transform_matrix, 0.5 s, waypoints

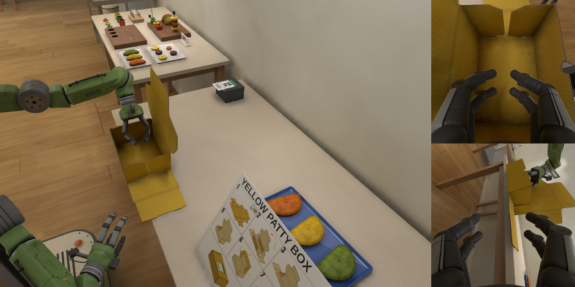R 378 -291 802, 56 81 -16, 26 1 97, 79, tips 18 -48 147, 18 47 147, -18 48 147, -18 -48 147. L 547 36 870, 1 -55 -84, -100 3 -3, 23, tips 18 20 146, 18 -19 147, -18 -19 146, -18 20 147. Base. Camera 428 -913 1618, 33 69 -65, 90 -44 0
right matrix: -0.789 0.257 0.558 0.378 0.580 0.009 0.815 -0.291 0.205 0.966 -0.156 0.802; gripper: 0.079; thumb: 0.018 -0.048 0.147; index: 0.018 0.047 0.147; middle: -0.018 0.048 0.147; ring: -0.018 -0.048 0.147
left matrix: -0.039 -0.999 0.006 0.547 -0.835 0.030 -0.549 0.036 0.548 -0.027 -0.836 0.870; gripper: 0.023; thumb: 0.018 0.020 0.146; index: 0.018 -0.019 0.147; middle: -0.018 -0.019 0.146; ring: -0.018 0.020 0.147
base: 0.000 0.000 0.000

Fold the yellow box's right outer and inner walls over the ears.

right matrix: -0.785 0.071 0.615 0.440 0.619 0.077 0.782 -0.280 0.008 0.995 -0.104 0.721; gripper: 0.080; index: 0.018 0.048 0.147
left matrix: 0.025 -1.000 0.013 0.548 -0.828 -0.028 -0.560 0.033 0.560 0.003 -0.829 0.815; thumb: 0.018 0.019 0.146; index: 0.018 -0.019 0.146; middle: -0.018 -0.020 0.146
